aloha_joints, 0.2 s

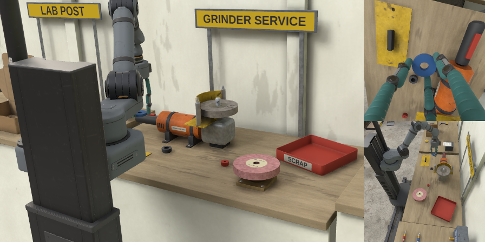R joints -13 -20 32 100 -15 56 55, 527 248 142, 0 0 -100, 59 81 0, 55. Torso joints 747. Camera -927 -972 753, 77 54 -33, 55 -83 -6
[-0.234, -0.356, 0.567, 1.742, -0.256, 0.976, 0.961, 0.43, 0.747]

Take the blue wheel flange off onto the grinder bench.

[-0.179, -0.433, 0.685, 1.787, -0.205, 0.773, 1.125, 0.38, 0.747]
